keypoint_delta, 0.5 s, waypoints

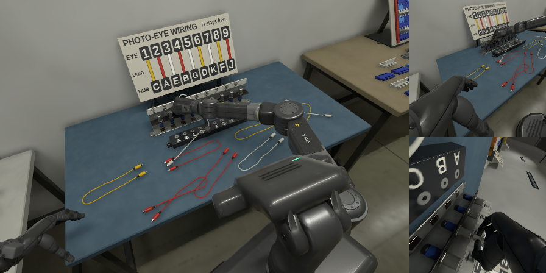R -160 662 819, -27 34 90, -96 -1 -28, 1, tips 16 35 106, 19 58 107, 6 45 63, -10 44 55, -22 42 51. L -406 623 203, 47 88 8, 16 0 -99, 96, tips 15 12 123, 21 -106 124, 4 -106 125, -13 -107 122, -28 -104 102. Base. Camera 785, -4 74 67, 100 6 0

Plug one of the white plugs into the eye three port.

R500507499494500499503499502t505518490i504481486m500500499r500499500l500500500 L499500500501500500501500500 B500501500
